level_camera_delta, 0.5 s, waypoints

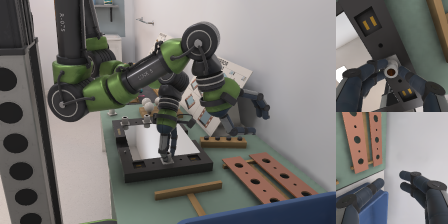R 214 260 606, 80 57 16, 51 -80 30, 27, tips 0 -23 145, 12 22 147, -12 22 146. L 9 443 760, 3 100 3, -28 3 -96, 16, tips 0 18 145, 12 -15 147, -12 -15 146. Base. Camera 505, 1 37 93, 100 -3 0

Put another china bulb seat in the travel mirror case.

R500500500t500500500i500500500m500500500 L502500500500497500485t500487495i500514494m500513495 B500500500
